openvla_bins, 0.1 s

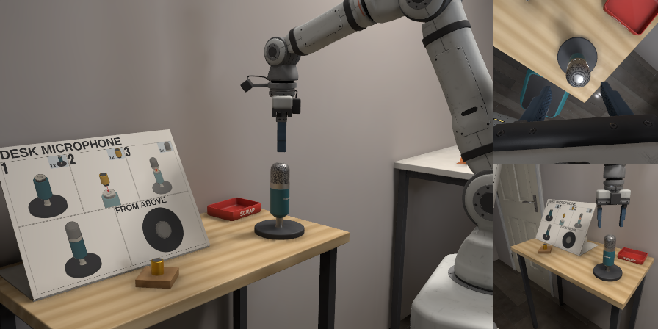R 86 -49 1320, 0 98 19, 6 -19 98, 72. Camera 1236, 0 -98 -19

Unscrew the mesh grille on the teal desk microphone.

128 128 128 128 128 128 167
